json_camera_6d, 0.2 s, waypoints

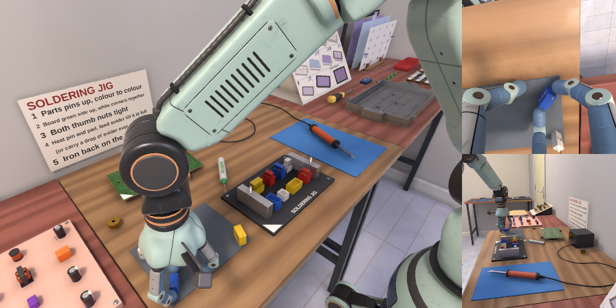R -84 209 454, 2 83 56, -100 6 -7, 39, tips 0 -27 146, 24 14 147, -24 14 146. Base. Camera 1269, -2 -83 -56
{"arm": {"position": [-0.084, 0.209, 0.454], "rotation": [0.091, 0.553, -0.828, -0.996, 0.064, -0.066], "gripper": 0.039, "thumb": [0.000, -0.027, 0.146], "index": [0.024, 0.014, 0.147], "middle": [-0.024, 0.014, 0.146]}, "base": [0.000, 0.000, 0.000]}

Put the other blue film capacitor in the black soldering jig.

{"arm": {"position": [-0.084, 0.208, 0.453], "rotation": [0.091, 0.553, -0.828, -0.996, 0.064, -0.066], "gripper": 0.031, "thumb": [0.000, -0.022, 0.146], "index": [0.021, 0.012, 0.147], "middle": [-0.021, 0.013, 0.146]}, "base": [0.000, 0.000, 0.000]}
